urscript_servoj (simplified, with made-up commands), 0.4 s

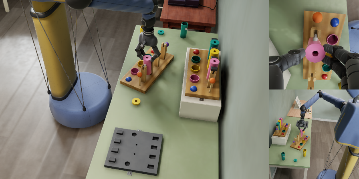R joints 98 52 -121 112 -61 -3 -19, 667 -320 188, 0 7 -100, -97 23 2, 37, tips 0 -30 176, 15 30 178, -15 29 178. Torso joints 873. Base. Camera 998 -1731 1353, -20 68 -70, 96 28 1
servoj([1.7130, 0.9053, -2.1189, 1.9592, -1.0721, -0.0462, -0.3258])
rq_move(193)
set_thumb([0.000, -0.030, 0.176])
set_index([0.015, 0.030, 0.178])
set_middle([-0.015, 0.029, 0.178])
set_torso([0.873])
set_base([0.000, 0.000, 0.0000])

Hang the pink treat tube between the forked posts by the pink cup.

servoj([1.7107, 0.8437, -2.1331, 1.9367, -1.1185, -0.0485, -0.2883])
rq_move(218)
set_thumb([0.000, -0.005, 0.165])
set_index([0.015, 0.007, 0.171])
set_middle([-0.015, 0.007, 0.171])
set_base([0.000, 0.000, -0.0003])
